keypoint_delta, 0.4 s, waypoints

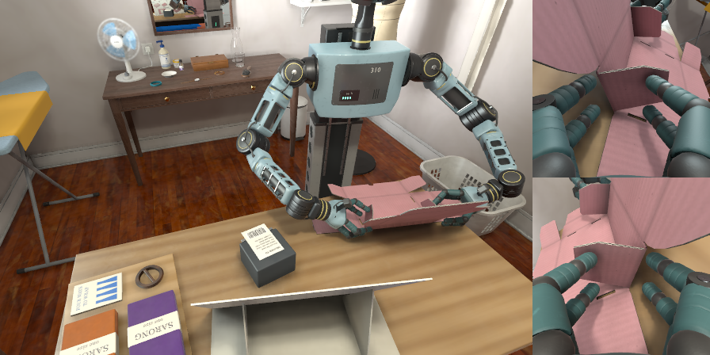R 289 691 699, 91 40 8, -8 37 -92, 48, tips 19 -32 131, 19 33 131, -19 32 131, -19 -33 131. L 544 690 732, -91 39 -15, -30 -37 88, 49, tips 18 32 131, 19 -33 131, -19 -32 131, -19 33 131. Base. Camera 1520, -1 60 80, 100 2 0

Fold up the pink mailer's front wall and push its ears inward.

R441492490492516502494511510t500502500i500498500m500498500r500503500 L559491505507518504504513512t500498500i500502500m500502500r500498500 B500500500
